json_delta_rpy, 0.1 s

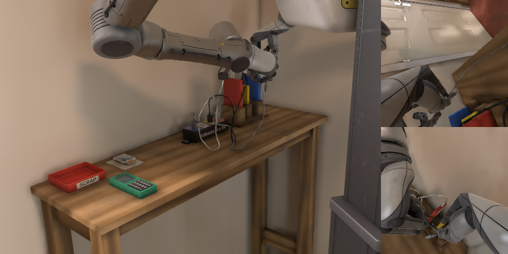R 710 -72 187, -3 6 -100, 61 79 3, 5, tips 16 35 134, 17 65 135, 6 48 80, -11 43 72. L 670 -50 157, 80 -22 -56, 35 93 13, 0, tips 18 -44 133, 18 -57 134, 7 -48 68, -11 -47 60. Base. Camera -573 415 449, 93 -18 -31, -21 -98 -4

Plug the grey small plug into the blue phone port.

{"right": {"position": {"x": 0.7, "y": -2.6, "z": -2.0}, "rotation": {"roll": -1.0, "pitch": 1.5, "yaw": -3.5}}}
